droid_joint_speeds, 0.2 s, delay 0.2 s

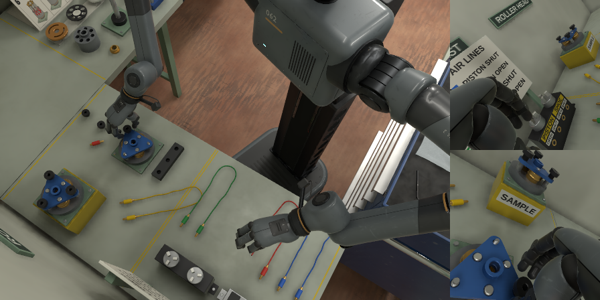R joints 72 78 -121 115 6 -39 115, 518 -275 947, 1 0 -100, 100 -9 1, 35, tips 17 21 124, 26 72 125, 6 72 125, -13 40 67. L joints -23 105 -20 127 -55 -17 134, 448 262 1071, 37 -9 -93, -84 39 -37, 36, tips 17 -21 124, 26 -73 125, 6 -73 125, -13 -40 67. Torso joints 816. Camera 597 357 2023, -24 -32 -92, -78 62 -1

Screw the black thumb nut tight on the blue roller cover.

[-0.39, -0.05, 0.59, -0.83, -0.69, 1.96, -1.00, 0.64, 0.000, 0.000, 0.000, 0.000, 0.000, 0.000, 0.000, 0.000, 0.000, 0.000, 0.000, 0.000, 0.00, 0.00, 0.00, 0.00, 0.01, 0.00, -0.01, 0.63, 0.000, 0.000, 0.000, 0.000, 0.000, 0.000, 0.000, 0.000, 0.000, 0.000, 0.000, 0.000, 0.000]
